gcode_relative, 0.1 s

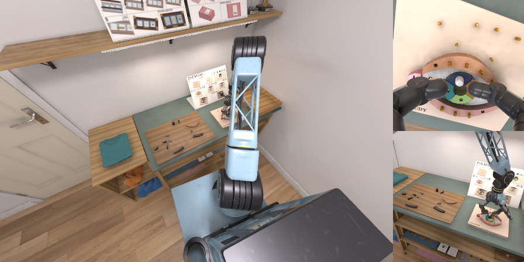R 687 -382 58, 0 1 -100, 36 -93 -1, 26, tips 0 -26 158, 30 125 157, 0 23 160, -30 125 157. Camera 8 176 904, 55 -21 -81, -36 -93 0

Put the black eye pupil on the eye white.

G91 G1 X2.0 Y14.6 Z1.9 A0.0 B0.0 C0.9 S25.7
